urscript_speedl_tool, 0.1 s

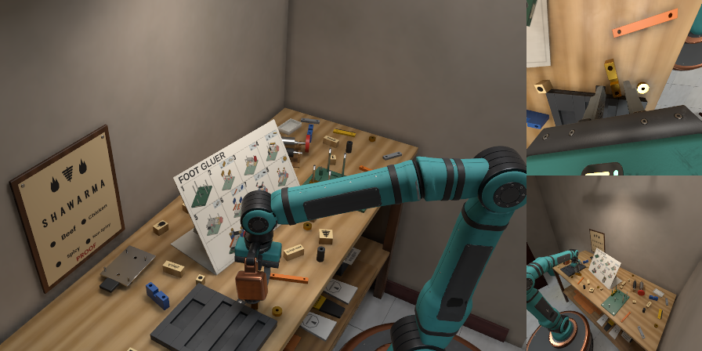R 6 1039 988, 0 100 0, 98 0 -19, 33. Base. Camera 1110, 1 58 81, 100 -2 0

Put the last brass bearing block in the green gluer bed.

speedl(in_tool([0.001, 0.000, 0.065, 0.00, 0.00, 0.00]), a=5)
rq_move(178)
set_base([0.000, 0.000, 0.00])
